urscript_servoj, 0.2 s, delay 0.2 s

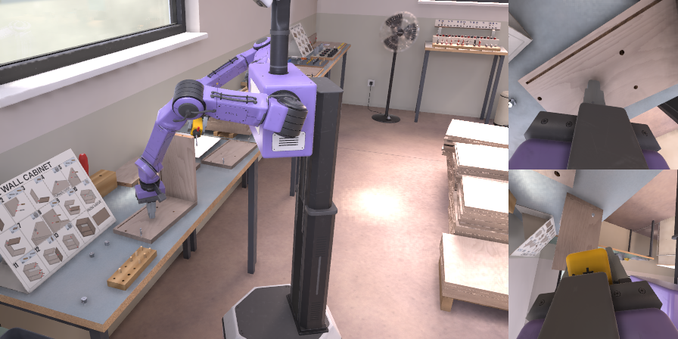R joints 53 114 103 135 -19 -54 82, 328 -269 1035, 19 77 -61, -95 0 -30, 46. L joints 107 0 27 85 -35 -30 -20, 508 48 837, 5 -17 -98, -96 -29 0, 0. Torso joints 829. Base. Camera 371 1486 1663, -15 -90 -42, -99 16 1
servoj([0.9178, 1.9974, 1.8063, 2.3577, -0.3292, -0.9365, 1.4261]) # right
rq_move(129) # right
servoj([1.8714, 0.0083, 0.4777, 1.4866, -0.6050, -0.5191, -0.3434]) # left
rq_move(255) # left
set_torso([0.829])
set_base([0.000, 0.000, 0.0000])

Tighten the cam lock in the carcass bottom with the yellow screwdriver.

servoj([0.9261, 1.9168, 1.3046, 2.4301, -0.3079, -0.3411, 1.1641]) # right
rq_move(155) # right
servoj([1.8157, -0.0027, 0.4696, 1.4353, -0.6113, -0.5084, -0.3584]) # left
set_base([0.000, 0.000, -0.0002])
